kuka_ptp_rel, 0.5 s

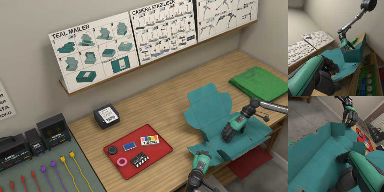R joints 48 24 -50 74 78 -71 -60, 506 -50 857, 2 0 -100, 1 100 0, 96, tips 15 -12 123, 21 106 124, 4 106 125, -13 107 122, -28 104 102. L joints -2 45 -4 95 122 -52 -91, 454 228 897, 37 -53 -77, -34 69 -64, 25, tips 15 -27 124, 21 -67 126, 4 -67 125, -12 -68 122, -28 -70 109. Torso joints 320. Base. Camera -29 888 2019, 63 -40 -66, -55 -83 -2

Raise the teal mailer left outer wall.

L: PTP_REL {A1 18.46, A2 7.29, A3 -13.09, A4 6.99, A5 -11.06, A6 -8.29, A7 18.57}
L: GRIP(22.9)
